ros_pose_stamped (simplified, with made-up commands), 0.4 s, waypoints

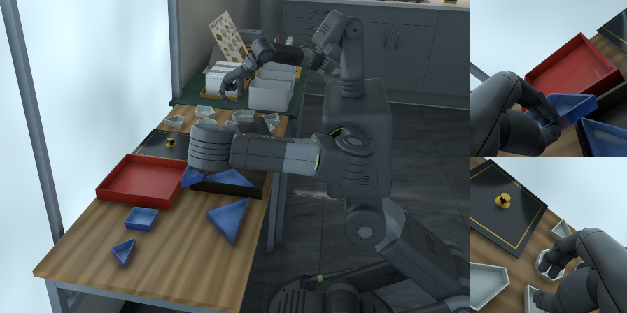R 466 -369 165, 0 0 -100, 100 0 0, 22, tips 15 29 125, 24 65 125, 6 65 125, -10 41 66, -21 39 60. L 467 34 92, 31 1 -95, -95 -3 -31, 0, tips 15 -40 124, 22 -53 125, 7 -52 125, -10 -42 56, -22 -42 51. Base. Camera 146 1173 797, 17 -86 -49, -98 -21 2
right_pose: {position: {x: 0.4662, y: -0.3686, z: 0.1648}, orientation: {x: -0.707, y: -0.707, z: -0.001, w: 0.003}}
right_gripper: {position: 0.0217}
right_thumb: {thumb_x: 0.0148, thumb_y: 0.0285, thumb_z: 0.1247}
right_index: {index_x: 0.0240, index_y: 0.0650, index_z: 0.1249}
right_middle: {middle_x: 0.0064, middle_y: 0.0654, middle_z: 0.1253}
right_ring: {ring_x: -0.0098, ring_y: 0.0407, ring_z: 0.0664}
right_little: {little_x: -0.0215, little_y: 0.0389, little_z: 0.0599}
left_pose: {position: {x: 0.4673, y: 0.0335, z: 0.0920}, orientation: {x: -0.709, y: 0.687, z: -0.110, w: 0.116}}
left_gripper: {position: 0.0000}
left_thumb: {thumb_x: 0.0149, thumb_y: -0.0399, thumb_z: 0.1237}
left_index: {index_x: 0.0224, index_y: -0.0526, index_z: 0.1254}
left_middle: {middle_x: 0.0066, middle_y: -0.0523, middle_z: 0.1248}
left_ring: {ring_x: -0.0101, ring_y: -0.0424, ring_z: 0.0562}
left_little: {little_x: -0.0219, little_y: -0.0419, little_z: 0.0507}
base: {forward: 0.0000, left: 0.0000, turn_left: 0.000}

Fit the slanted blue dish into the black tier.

right_pose: {position: {x: 0.4661, y: -0.3685, z: 0.1649}, orientation: {x: -0.707, y: -0.707, z: -0.001, w: 0.002}}
right_middle: {middle_x: 0.0064, middle_y: 0.0655, middle_z: 0.1253}
right_ring: {ring_x: -0.0099, ring_y: 0.0408, ring_z: 0.0664}
right_little: {little_x: -0.0217, little_y: 0.0389, little_z: 0.0595}
left_pose: {position: {x: 0.4590, y: -0.0584, z: 0.0788}, orientation: {x: -0.697, y: 0.694, z: -0.129, w: 0.127}}
left_thumb: {thumb_x: 0.0171, thumb_y: -0.0591, thumb_z: 0.1155}
left_index: {index_x: 0.0206, index_y: -0.0422, index_z: 0.1211}
left_middle: {middle_x: 0.0054, middle_y: -0.0427, middle_z: 0.1197}
left_ring: {ring_x: -0.0106, ring_y: -0.0429, ring_z: 0.0557}
left_little: {little_x: -0.0215, little_y: -0.0420, little_z: 0.0506}
